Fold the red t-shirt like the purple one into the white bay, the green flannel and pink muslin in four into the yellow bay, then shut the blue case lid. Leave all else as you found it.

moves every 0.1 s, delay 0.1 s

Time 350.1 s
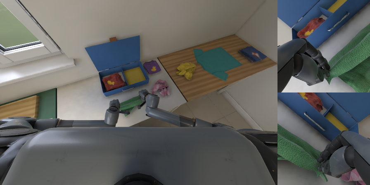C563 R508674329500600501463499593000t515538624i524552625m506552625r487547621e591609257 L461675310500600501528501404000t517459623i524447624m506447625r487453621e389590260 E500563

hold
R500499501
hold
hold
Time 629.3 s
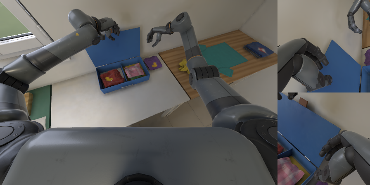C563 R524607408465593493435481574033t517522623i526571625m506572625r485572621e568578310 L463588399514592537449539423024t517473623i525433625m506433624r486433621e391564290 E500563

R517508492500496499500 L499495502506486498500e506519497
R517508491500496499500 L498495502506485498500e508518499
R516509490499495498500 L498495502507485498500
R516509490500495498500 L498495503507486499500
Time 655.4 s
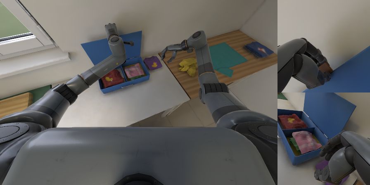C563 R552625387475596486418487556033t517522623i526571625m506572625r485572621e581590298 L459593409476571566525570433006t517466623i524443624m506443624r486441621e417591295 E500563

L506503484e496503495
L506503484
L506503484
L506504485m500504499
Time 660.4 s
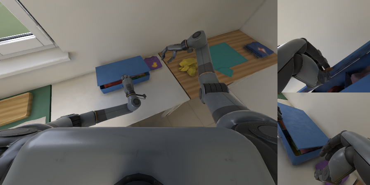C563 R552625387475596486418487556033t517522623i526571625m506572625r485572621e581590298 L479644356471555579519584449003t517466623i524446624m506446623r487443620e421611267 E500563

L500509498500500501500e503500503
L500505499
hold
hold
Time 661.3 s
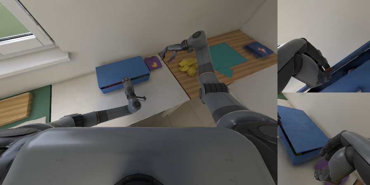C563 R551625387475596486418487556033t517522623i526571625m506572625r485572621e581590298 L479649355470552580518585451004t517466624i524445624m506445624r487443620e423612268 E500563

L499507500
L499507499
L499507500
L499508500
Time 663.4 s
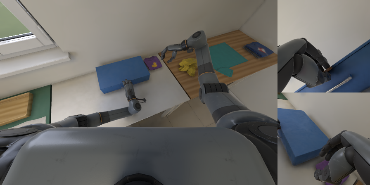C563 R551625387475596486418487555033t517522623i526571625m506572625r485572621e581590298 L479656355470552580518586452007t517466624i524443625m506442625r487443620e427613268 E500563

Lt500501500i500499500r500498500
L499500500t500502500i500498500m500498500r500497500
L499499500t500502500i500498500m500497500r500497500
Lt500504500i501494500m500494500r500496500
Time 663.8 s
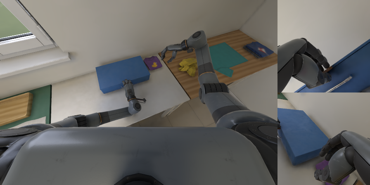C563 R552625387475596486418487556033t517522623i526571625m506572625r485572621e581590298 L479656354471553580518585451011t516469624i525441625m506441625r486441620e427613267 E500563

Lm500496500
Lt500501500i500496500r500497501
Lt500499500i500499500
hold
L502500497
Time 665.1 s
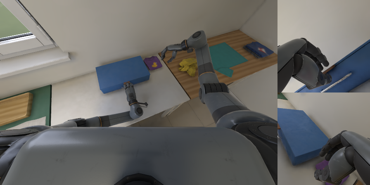C563 R552625387475596486418487556033t517522623i526571625m506572625r485572621e581590298 L482656346471553580519585450018t516471624i525436625m506436625r486436621e427614263 E500563

hold
hold
L500500500
Rt500498500i500503500m500502500r500503500 L500500499t500501500i500499500m500498500r500498500
R500500498t500492500i501508500m500508500r499508500 L498497497499500500500t500507500i501493500m500493500r499492500
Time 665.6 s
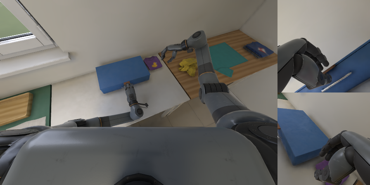C563 R552625387475596486418487556033t517522623i526571625m506572625r485572621e581590298 L483656345471553580519585450018t516471624i525436625m506436625r486436621e427614263 E500563

R501500495t500487500i501513500m500513500r499512500 L496494495497501500500t500513500i501488500m500487500r499487500
R502499492t500483500i502516500m500516500r499516500 L494491492496501499500t500517500i502483500m500486500r499488500
R502499490t500482500i502518500m500518500r499516500 L493489489496501498500t500518500i502482500m500485500r499485500
R501499489t500484501i502518500m500518500r499516499 L493488487495501498500t500518500i502482500m500483500r499485500
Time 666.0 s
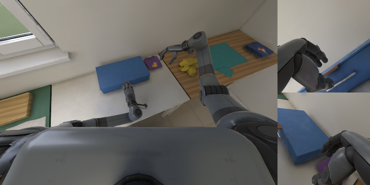C563 R552625384475596486418487555062t517508624i527586625m506586625r484586622e582591296 L481653342472557577519582446045t516484624i526422625m506423625r485424621e423614261 E500563

R502500489t500484498i502516498m500518499r498517500 L493488488495502499500t500518500i502482500m500481500r499483500e481494495
R502500490t500488498 L492488489496502499500t500518498i501486500m500480499r498482499
R502500490r499508500 L492488489495501499500t501514497i501490499m500484499r499485500
R502499490i500504499 L492488488495501499500i501492498
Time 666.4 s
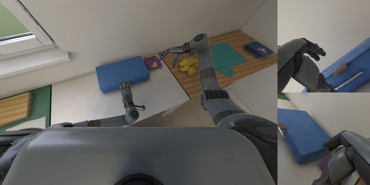C563 R553625380475596486418487556096t517489622i529602625m506606625r482606621e584594291 L477648337475563573519577440090t516506624i528400625m506400625r483402621e414611258 E500563

R502499489 L492488488495502498500r499494500
R501499489 L493488488495502498500r500496500
R501499490 L493488488496501499500t500501500
R502500490 L492488488496501499500
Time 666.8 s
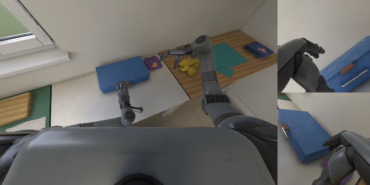C563 R554624375475596486418487556096t517487622i529606623m506607624r482607621e586597287 L474643331479570569519572433096t517512622i529394623m506393624r482393621e407608254 E500563

R502500490 L492488489495502499500
R502499490e500506492 L492488489495502499500
R502499490 L492489488495501498500
R502500490 L492488488495501498500e487490495
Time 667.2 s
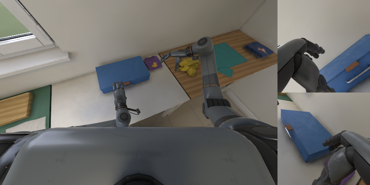C563 R555624371475596486418487556096t517487622i529606623m506607624r482607621e587600283 L471638326482575564519566427096t517513622i529394623m506393624r482393621e400604250 E500563

R502499490 L493488489495501499500e487489496
R502499490 L493488489496502499500
R502499490 L493489489496502499500
R501500491 L494491491496501499500
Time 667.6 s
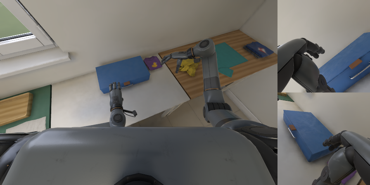C563 R555624366475596486418487556096t517487622i529606623m506607624r482607621e587602279 L468633321486580558518560422096t517513622i529394623m506393624r482393621e394599247 E500563

R501500494 L495493493497500499500
hold
hold
R500500500
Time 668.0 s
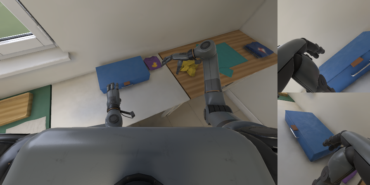C563 R556624364475596486418487556096t517487622i529606623m506607624r482607621e588603277 L466631318487582556519557420096t517513622i529394623m506393624r482393621e391596245 E500563

hold
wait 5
R499500499
hold
R500500500
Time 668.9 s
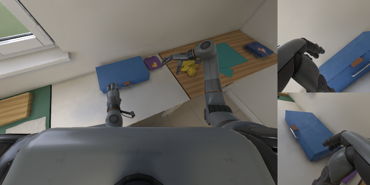C563 R556624364475596486418487556096t517487622i529606623m506607624r482607621e588603277 L466631318487582556519557420096t517513622i529394623m506393624r482393621e392596245 E500563

hold
hold
hold
hold
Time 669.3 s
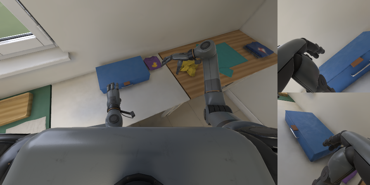C563 R556624364475596486418487556096t517487622i529606623m506607624r482607621e588603277 L466631318487582556519557420096t517513622i529394623m506393624r482393621e392596245 E500563

hold
hold
hold
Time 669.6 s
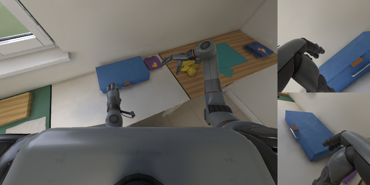C563 R556624364475596486418487556096t517487622i529606623m506607624r482607621e588603277 L466631318487582556519557420096t517513622i529394623m506393624r482393621e392596245 E500563

hold
hold
hold
hold
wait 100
done
